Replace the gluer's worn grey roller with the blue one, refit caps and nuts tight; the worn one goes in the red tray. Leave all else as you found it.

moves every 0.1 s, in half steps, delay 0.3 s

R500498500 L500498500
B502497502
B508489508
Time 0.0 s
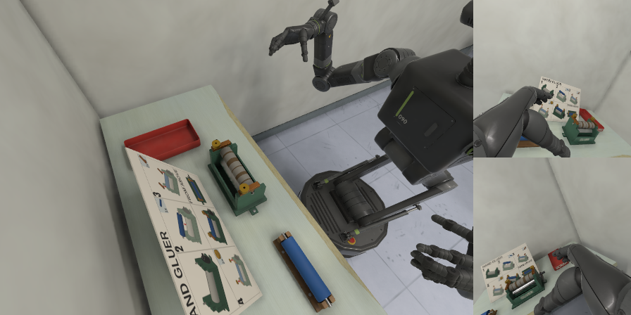C555 R549601434476538410403480517096t515488623i521606624m504606625r487607622l472604602e614661485 L593601280436538566576528558096t515512623i521394624m504394625r487393622l472396602e670664266

B516478515
L492500506 B524467522
B531459528
B535453532
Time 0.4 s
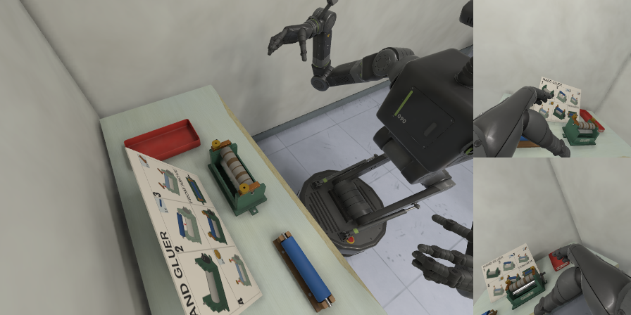C555 R547600433478538410403480516096t515488623i521606624m504606625r487607622l472604602e611660486 L593601280434537565575529559096t515512623i521394624m504394625r487393622l472396602e669664267

B537450534
B537450534
B536453533
B532458530
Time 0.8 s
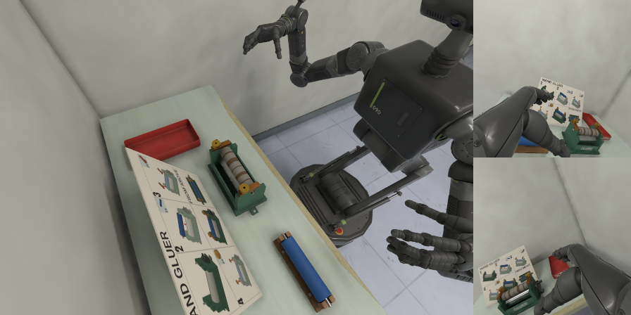C555 R523601436485538409402481507096t515488623i521606624m504606625r487607622l472604602e586661493 L583601288429538560570528565096t515512623i521394624m504394625r487393622l472396602e662664279

B527464525
B519474518
B511485510
hold
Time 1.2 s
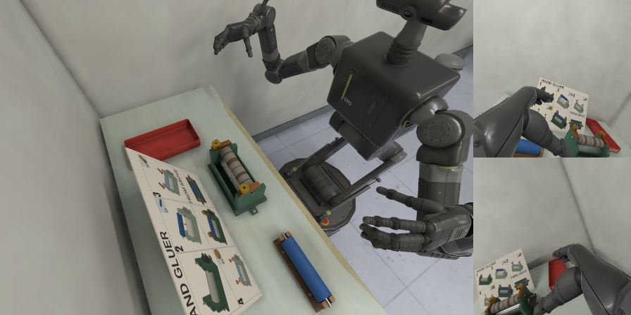C555 R498602436494538408402481498096t515488623i521606624m504606625r487607622l472604602e555660499 L571601294424538553564528572096t515512623i521394624m504394625r487393622l472396602e651664293

hold
hold
hold
hold
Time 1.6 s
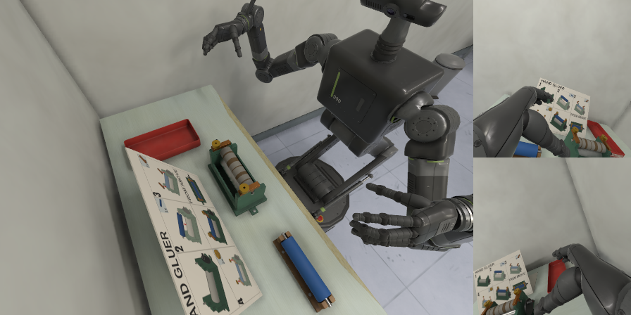C555 R492601436497538408402480495096t515488623i521606624m504606625r487607622l472604602e543660500 L569601295423538551562528573096t515512623i521394624m504394625r487393622l472396602e647664298

hold
hold
hold
hold
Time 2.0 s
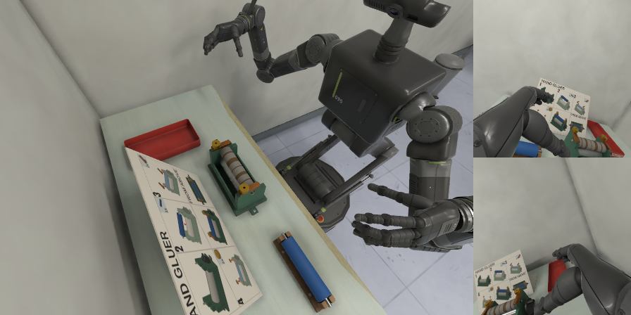C555 R492601436497538408402480496096t515488623i521606624m504606625r487607622l472604602e544660500 L569601295423538551562528573096t515512623i521394624m504394625r487393622l472396602e647664298

Li499500500m500513500r500505501
Li496500500m500539491r500528499l501515506
Li495500500m501556468r501560478l505546502
Li496500500m502545454r502558452l507563477
Lm502522461r504533448l506546454
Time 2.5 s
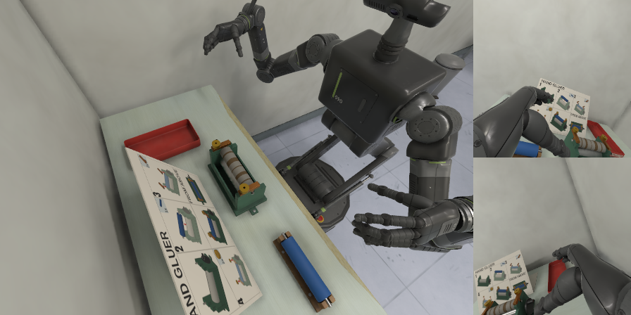C555 R492601436497538408402480496096t515488623i521606624m504606625r487607622l472604602e544660500 L569601295423538551562528573096t515512623i520394624m504402625r487397622l472396603e647664298

Lr502507467l503517460
Ll501500479
Lm500500498r500500498
Lr500500499
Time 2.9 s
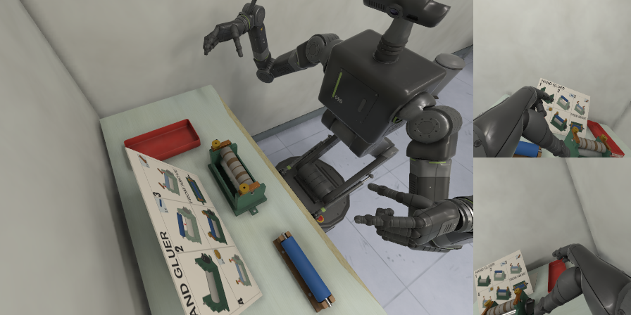C555 R492601436497538408402480496096t515488623i521606624m504606625r487607622l472604602e544660500 L569601295423538551562528573072t515512623i516395624m506456578r490460572l478463572e647664298

Ri498500500m500487500r500495501 Ll500500498
Ri496500500m500461491r500472499l501485506
Ri495500500m501444468r501440477l505454502
Rm502454454r502442452l507437477
Ri498500500m502478461r505468448l506454454
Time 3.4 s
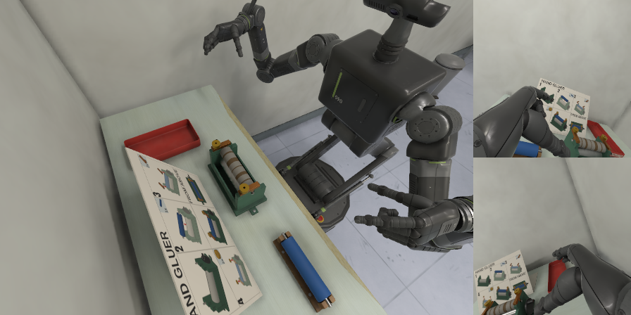C555 R492601436497538408402480496096t515488623i521606624m504603625r487606622l472604602e544660500 L569601295423538551562528573072t515512623i516395624m506456575r490460566l479461561e647664298

Rm501495480r502494469l504483460
Rm500499493r500500489l501499481
Rm500500498l500501494
R499500496502498501500t500504501i500496501r500500498l501500496 L497500503498502499500t500496501i499509501
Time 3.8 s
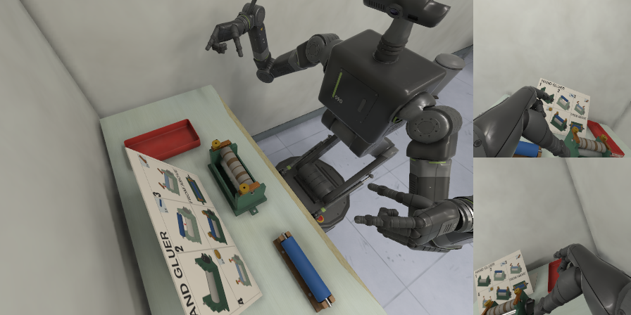C555 R492601436497538408402480496071t515488623i516604624m506544581r490540578l478539582e544660500 L569601295423538551562528573072t515512623i516395624m506456575r490460566l478461560e647664298

R497504484508494503500t500510501i500490501r500500499 L487504508493504496500t500490501i499515501
R496508469515490507500t500511501i500488501 L472508514487508489500t500489501i500515501
R493514451524486510500t500513500i500487500 L459514522480512485500t500487500i500513500
R491516438530482512500t500512500i500487500 L451518528475514481500t500488500i500513500
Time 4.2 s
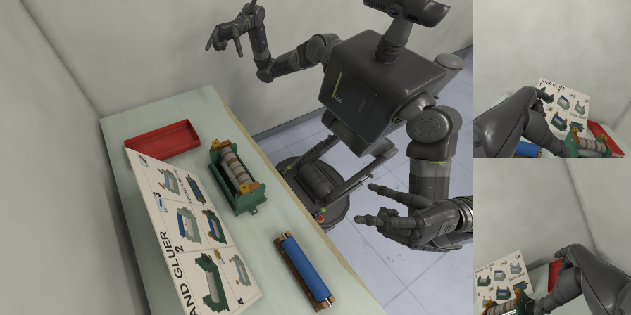C555 R492601435497538408402480495070t515489623i515604624m506544574r490540567l478539561e544660500 L569601296423538551562529573070t515511623i515397624m506456575r490460566l478461560e647664298

R490518434532480513500t500513500i500487500 L446520530473516479500t500488500i500512500
R490518434532480513500t500513500i500487500 L446520530473516479500t500487500i500512500
R490520434532480513500t500512500i500488500e456440506 L446520530473516480500t500489500i500507500
R491518432532480513500t500510500i500493500e451440494 L446520530473516480500t500490500i500505500e458454469
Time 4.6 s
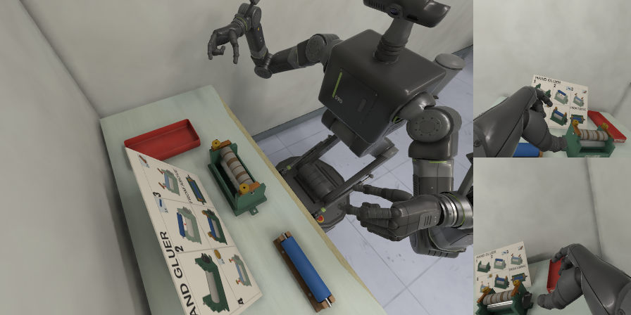C555 R491605427503551414404476483046t515504624i516587625m506544574r490540566l479539560e540654503 L562604300431552551570531564044t515496624i515417625m506456575r490460566l478461560e646659293

R490518434532480513500t500508500i500496500e447446480 L445520532473516480500t500495500i500501500e446456474
R492518434532480513500t500499500i500498500 L445520532473516480500t500496499i500508499m500500499e437460479
R493520432532480513500t501509498i501486497m500500498r500500498l500501498 L446520535473516480500t500501500i500501500m500500499
R494520430529480514500t500502500i499498500m500499500r499500500l500501500 L446520535473516480500t500499500m500500501
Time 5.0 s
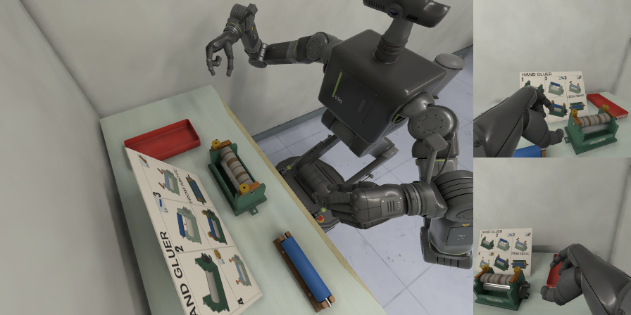C555 R489609414509569428410474464024t515519624i516573625m506544574r490540566l479539560e531642504 L551609306446570547581530550025t515482624i515428625m506456574r490460566l478461560e641648285

R495518431529480514500t501511498i501492498m500500499r500500499l500500499 L446520535473516480500t501486497i502511497m500500499r500500499l501500499
R495518431532480513500t499497501i499505502m500500501r500500501l500500501 L446520535473518480500t500499500i499500500m500500501r500500501l501500500
R495518431532480513500t499498501i499504501 L446520535473518480500t500499500i500501500r500500501
R495520431532480513500 L446520535473516480500t499504502i498494502m500500501
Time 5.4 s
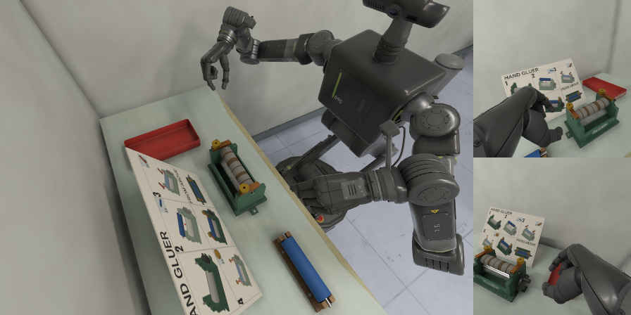C555 R487614401511584447419477447013t516526624i516564624m506543573r490540565l479539559e519635495 L541614312461584537590526535021t515479624i515430625m506456574r490460566l478461560e628641282

R497520434531480514500 L448520535473516480500i500497501
R497520434531480514500 L448520535473516480500
R495520431531478514500 L448522537473516480500i500499500
R497522434530480512500 L448522535475516481500
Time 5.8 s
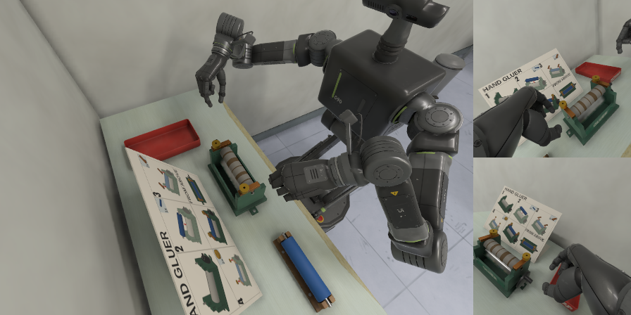C555 R486619388510594468429484431016t515525625i515569625m506543574r490540566l479539560e510631478 L530619318478594524597517519016t515475624i515433625m506456575r490460566l479461560e612634283

R497522438528482511500 L454524531476514484500
R497524451522486509500 L465524524483510488500
R499526466e500504462 L478526516492506493500
R500528481503496503500e504518482 L487528506496502499500
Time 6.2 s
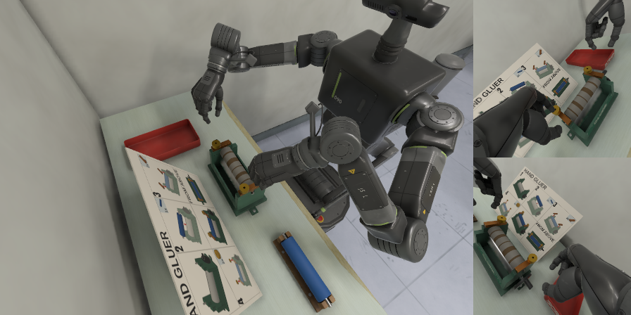C555 R484624376504599490441494419017t515525625i515569625m506543574r490540566l479539560e505625462 L520624324494599508600506506017t515476625i515431626m506456575r490460566l479461560e597628288

R499530489 L492530504
R499528491 L492526504
R498524493 L495522503
R499516496 L497514503
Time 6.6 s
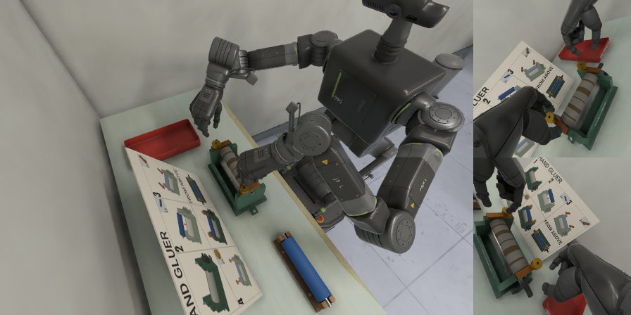C555 R484630368500600500447500415017t515525625i515569625m506543574r490540566l479539560e504625454 L514630327501600500600499501017t515476625i515431626m506456575r490460566l479461560e592627292

L499506502
hold
hold
hold
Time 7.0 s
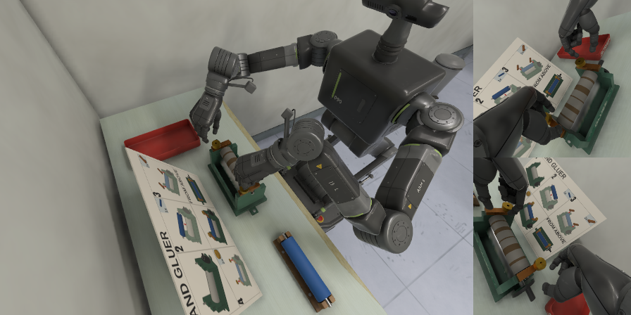C555 R483635367500600500447500415017t515525625i515569625m506543574r490540566l479539560e505627454 L513635327500600500600500501017t515476625i515431626m506456575r490460566l479461560e592630292

hold
R504496501
L504496499
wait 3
R521500486 L501500479
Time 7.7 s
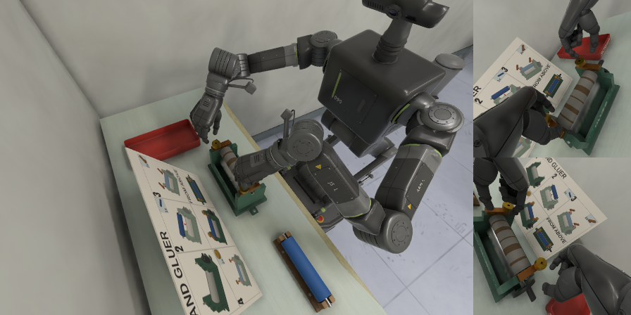C555 R483635367500600500447500415017t515525625i515569625m506543574r490540566l479539560e505628454 L513635327500600500600500501017t515476625i515431626m506456575r490460566l479461560e592630292

R542502474 L501502454
R561502470 L508502437
R561498470 L509500434
R533498450503500499500i502492499 L480500451i499507499
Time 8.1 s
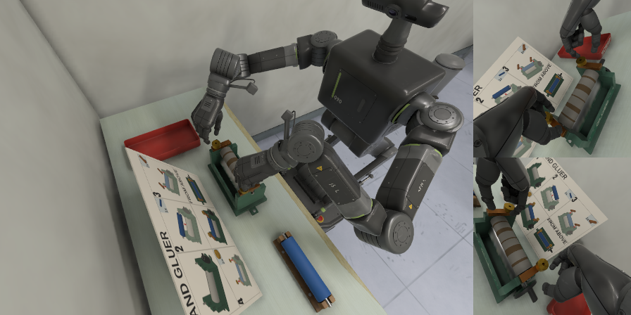C555 R485635366500600500447500415017t515525625i515569625m506543574r490540566l479539560e505628453 L513635325500600500600500501017t515476625i515430626m506456575r490460566l479461560e593630292

R492496441i502488499 L447496480i500508499
R461498466500500500500i501496500 L449496519i500502500
R452500505i500499500e500502500 L475498542
R448498529 L493498561i500499500
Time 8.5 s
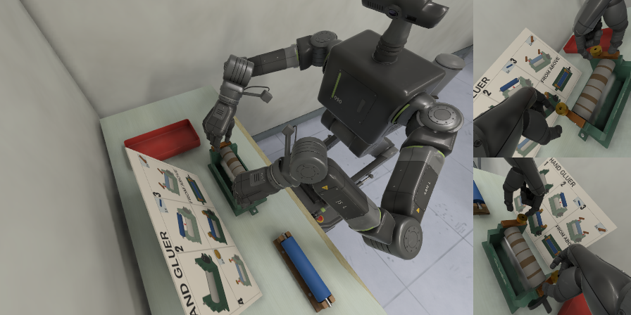C555 R493635357500600500446500416017t515525625i515571625m506543574r490540566l479539560e505628447 L511635315500600500600500501017t515476625i515430626m506457575r490460566l479461560e597630289

R446498535t495501499i500501500 L497496566
R469498555t491502499 L525498552t510496500
R499500571t486508499 L551498530t513490499
R530500544t488512498i499500500 L548500489t505494499
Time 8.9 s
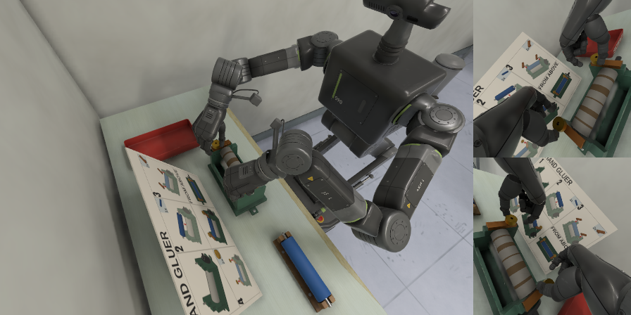C555 R486635356501600500447501415021t528520625i515569625m506543574r490540566l479539560e505626444 L506636321500600500600500501023t505482624i515431626m506457575r490460566l479461560e590629293

R547496497t496503500 L525496462t500499500
R558494473t499500500 L515496442t498501500
R557498468 L508498437t498501500
R530498449t501499500i502492499e504500449 L478498453i499506499
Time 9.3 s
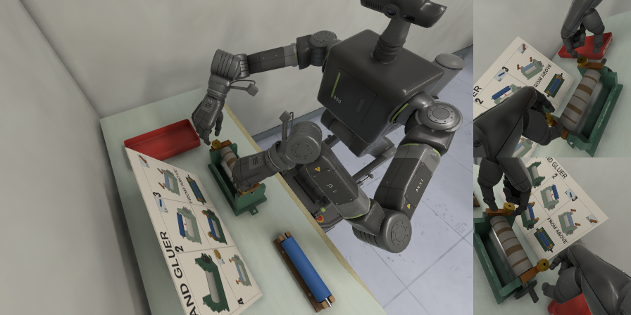C555 R486636366500600500446500416016t514525624i515569625m506543574r490540566l479539560e505628453 L512635325500600500600500501016t517474624i515431625m506457575r490460566l479461560e593631292

R490496436i502488498 L443496481i500506499
R459496463i501496499 L446496518i500502500
R453500508i500500501 L475500542i500501500
R449498534i500501501 L496498562i500499500
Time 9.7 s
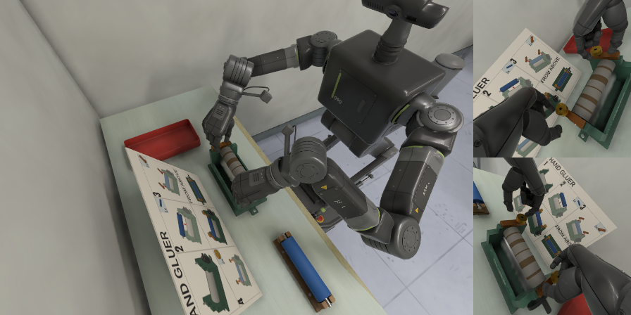C555 R492635357500600500446500416018t514524624i515570625m506543574r490540566l479539560e505628447 L510635315500600500600500501017t515475624i515430625m506457574r490460566l479461560e596630290

R446498541t494501500 L503496568
R470500564t491502500 L534498558t511497501
R503500581t484504501 L561498533t514491500
R527500551t484509500e503516537 L549500491
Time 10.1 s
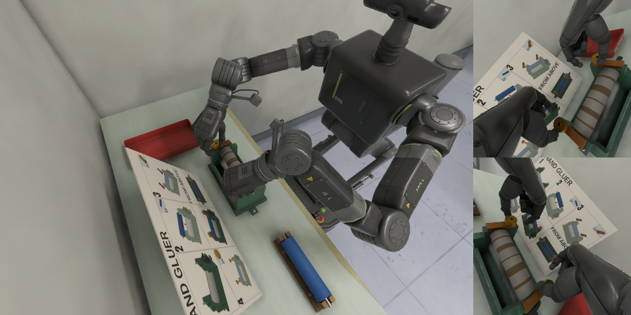C555 R485635355501600500447501415020t529521624i515569626m506543574r490540566l479539560e505626444 L506635320500600500600500502022t504481624i515431625m506457574r490460566l479461560e590629294

R547498497t494503499 L524498459t500499500
R558496466t498501500 L510498438t498501500
R559496461t500499500 L506498432t497501500i499502500
R535498440t501499500 L475498449
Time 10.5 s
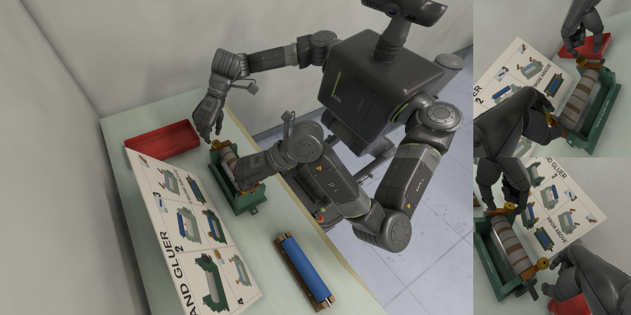C555 R486635367500600499446500416017t515525625i515569626m506543574r490540566l479539560e505627454 L513635325500600499600500501016t518475624i515430625m506457575r490460566l479461560e593631293

R490496434i502487499 L442496483i500506499
R457496465i500496499 L444496522i500501500
R451500509i500500499 L475500544e473492516
R449498534 L494498561
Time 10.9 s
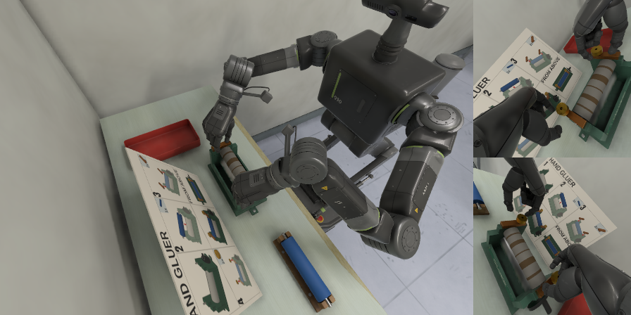C555 R493635357500600500446500416018t515524625i515570626m506543574r490540566l479539560e505628447 L510635314500600500600500501017t515476624i515430626m506457574r490460566l479461560e596631290

R446498541 L503496568
R470498564t488501500i500501501e499510546 L534496558t511497501
R504500583t479503500 L561498533t515491501
R524500554t477508499 L551500492t506494500
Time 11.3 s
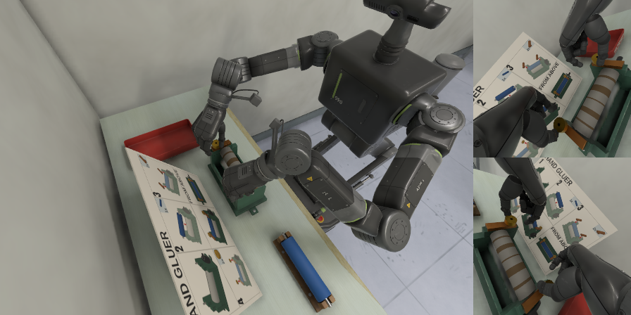C555 R485635355501600500447501415019t529522624i516569625m506543574r490540566l479539560e505625444 L506635320500600500600500502023t504481624i515430626m506457574r490460566l479461560e590628294

R547498499t495503499 L523498461t500499500
R558496466t502501500 L510498438t498500500
R559498461t504499500 L506498432t498501500
R535498440i502492499 L475498448i499506499
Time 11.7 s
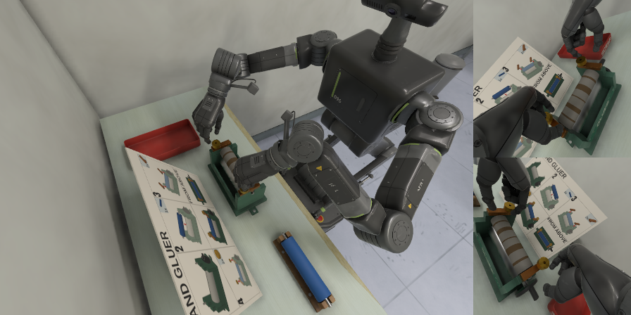C555 R486635367500600499446500416017t511525624i516570626m506543574r490540566l479539560e505628454 L513635325500600499600500501017t518475625i515430626m506457574r490460566l479461560e593631292

R489496433i502487498 L441496482i500506499
R457496465i500496499 L444496522i500502500
R451500509i499500500e500500500 L477500545i501500500
R449498534 L496498562i500499500
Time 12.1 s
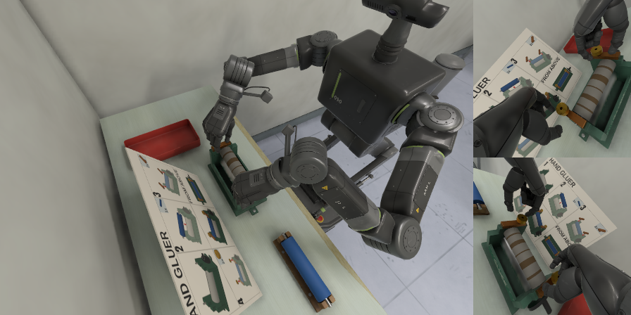C555 R493635357500600500446500416018t515524624i515570626m506543574r490540566l479539560e505627447 L510635314500600500600500501017t516476625i515430626m506457574r490460566l479461560e596630290

R446498541i500501500 L503496568
R472498565t488501500 L532496557t510497500
R504500583 L561498533t513491500
R523500556t477507500 L551500492t505494499
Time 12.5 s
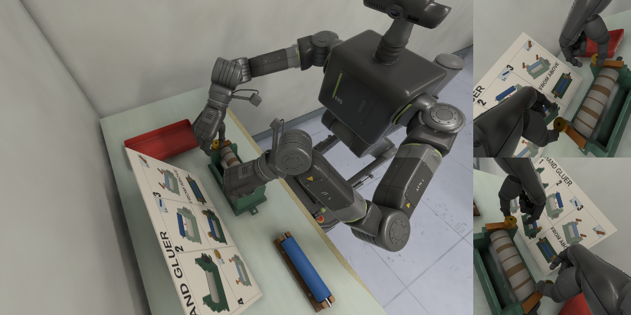C555 R485635355501600500447500415019t529522624i515569625m506543574r490540566l479539560e505626443 L506635320500600500600500502023t505481624i515430625m506457575r490460566l479461560e590629294

R545498498t494503499 L523498461t500499500
R558496466t500501500 L508498437t498500500
R559498461t503500500e502506463 L504498432i500502500
R534498442i502492500e504502444 L475498448i499506499
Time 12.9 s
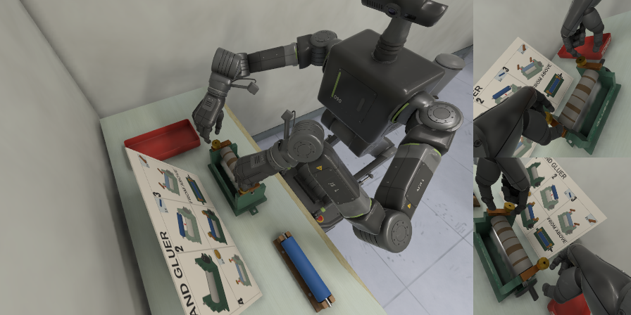C555 R486635367500600499446500416017t512524624i515569625m506543574r490540566l479539560e505627454 L513635325500600499600500501017t517475624i515430625m506457575r490460566l479461560e593631292

R490496434i502487499 L442496483i499506499
R457496465i500496500 L444496522i500501500
R451502509i499500500 L475500544
R447498533 L494498561
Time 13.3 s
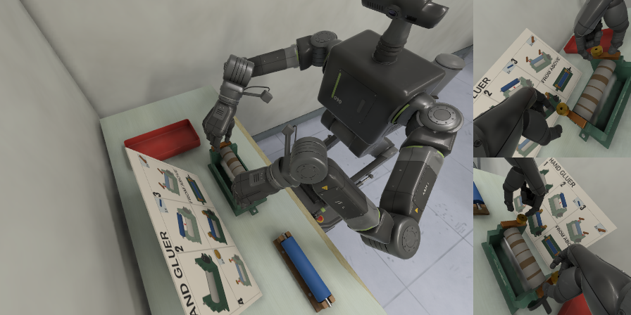C555 R493635357500600500446500416017t515525624i515570626m506543574r490540566l479539560e505628447 L510635314500600500600500501017t515475624i515430625m506457575r490460566l479461560e596630290

R446496541t494500500i500501500 L503498568
R472498565 L533498559t511497501
R504500583t479502500 L563498533t515491501e533512477
R523500558t475504500 L551498492t506494500
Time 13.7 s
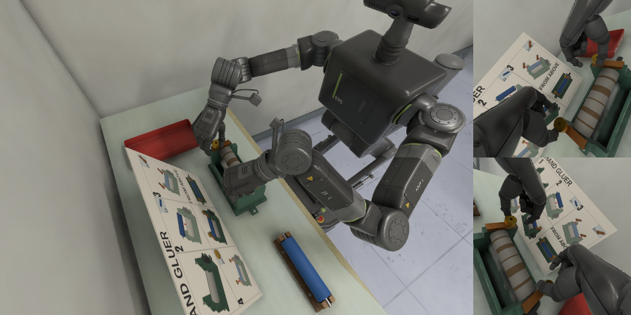C555 R485635355501600500447501415018t530523624i515569625m506543574r490540566l479539560e505625444 L506635320500600500600500502022t504481624i515430626m506457574r490460566l479461560e590629294

R544498500t493503499 L523498461t500499500
R558496466t502501500 L510498438t498501500
R557496460t504500500 L505500434t497501500
R535498440i502493499e504500444 L475500448i499506499
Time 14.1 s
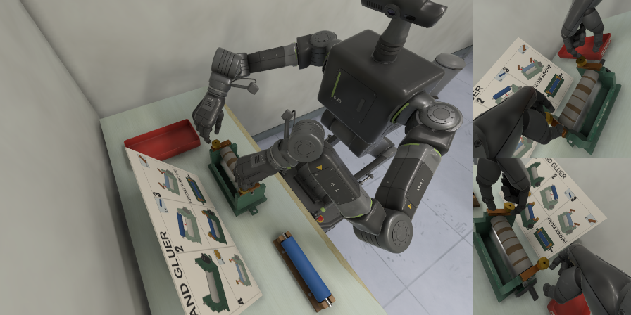C555 R486635367500600499446500416017t511524624i515569625m506543574r490540566l479539560e505627454 L513635325500600499600500501016t518475625i515430626m506457574r490460566l479461560e593631292

R490496434i502487499e504492436 L441498480i499507499
R459498465i501496499 L445496520i500502500
R453500510i500499500 L475498544i500500499
R449498534i499501500 L496498562i500499500
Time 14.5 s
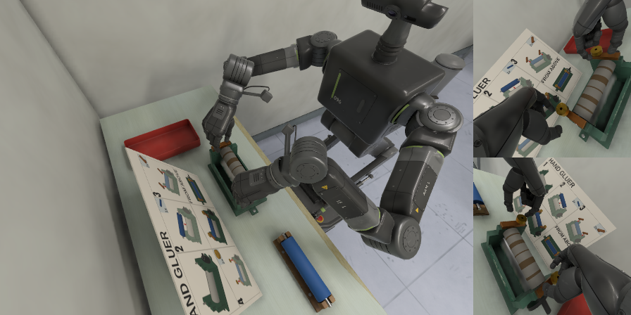C555 R493635357500600500446500416018t514524624i515571625m506543574r490540566l479539560e505627447 L510635314500600500600500501017t515476625i515430626m506457575r490460566l479461560e596630290

R446498541 L503496568
R470498564t491500500 L534496558t511497500
R504500583t484502501 L561498533t515491500
R523500556t480505500 L551500492t506494499
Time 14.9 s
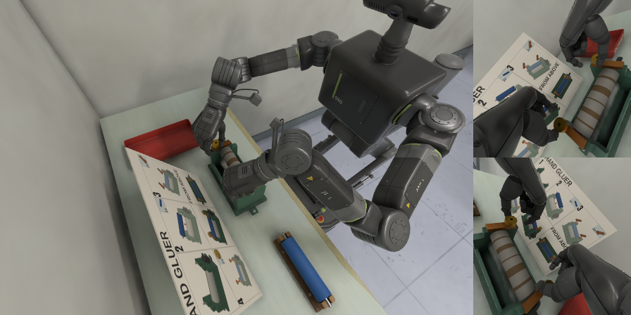C555 R485635355501600500447501415019t529522624i515569625m506543574r490540566l479539560e505625444 L506635320500600500600500502022t504481624i515431625m506456575r490460566l479461560e590628294

R542500501t491503499 L522498465t500499500
R533496477t498501500e501504477 L506498464t498501500
Ri501500500 L502498480t498501500
Ri501497500 Li499504499
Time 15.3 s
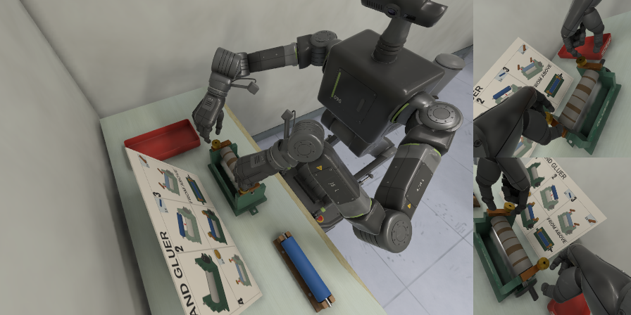C555 R486635367500600499446500416017t515524624i515569625m506543574r490540566l479539560e505627454 L513635325500600499600500501016t518475624i515430625m506457575r490460566l479461560e593631292

Rt501500500i502494500 Lt499500500i499506499
Ri502493499 L508498496i499508499
Ri502491499 Li500510499
Ri502489499 Li500511498
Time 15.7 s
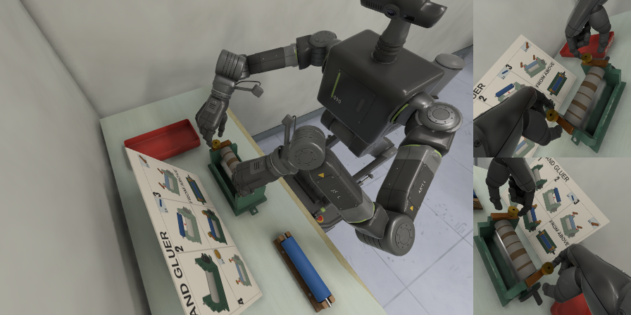C555 R488635364500600500446500416020t514524625i514575626m506543574r490540566l479539560e505627451 L512635322500600500600500500020t516476624i515425626m506457575r490460566l479461560e594631291

Ri502488498 Li500513498
Ri503487498 Li500514498
Ri503487498 Li501515498
Ri503486498 Li501516497
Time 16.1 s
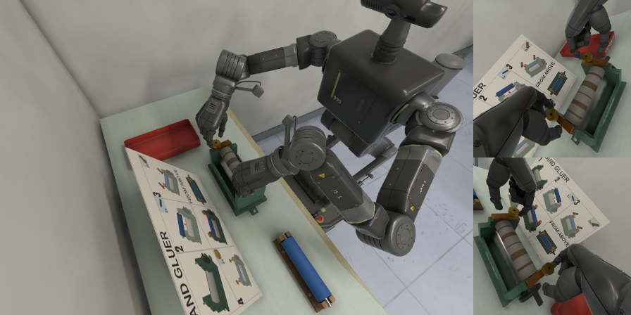C555 R488635364500600500446500416020t515524624i514575626m506543574r490540566l479539560e505627451 L512635322500600500600500501020t515476624i515424626m506457575r490460566l479461560e594631291

Ri503485497 Li502516497
R525498494i503484497 L512498483i502517497
R547498484i503483497 L518498459i502518496
R546498463i503482496 L497498451i502519496
R512498439i503479496 L458498467i502519496
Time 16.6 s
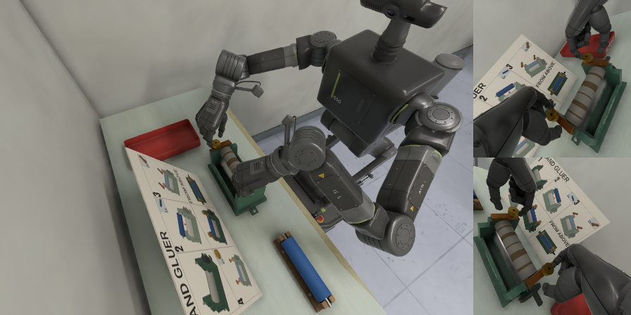C555 R488635364500600500446500416019t515524624i514574626m506543574r490540566l479539560e505627451 L512635322499600500600501501020t515476624i514425626m506457574r490460566l479461560e594631291

R468496449i501492498 L438496503i501505499
R451502488i498508502 L458502532i499491502
R448502523i498511503 L486500554i499488503
R444498536i498510502e499502523 L497498566i499490502
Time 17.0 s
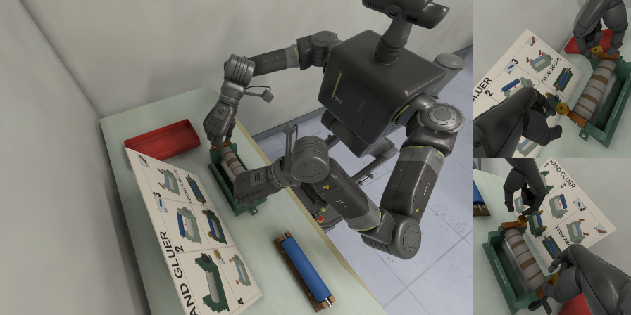C555 R493634356500600500447500415012t515524624i517558623m506543574r490540566l479539560e505626445 L511634314500600500600500501011t515476624i516443622m506457574r490460566l479461560e595629290

R456498551 L517498564t508498500
R489500578t486502500 L551498549t513493500
R516502573t482507500 L560500509t511490499
R542500520t490506499 L537498472t502498500
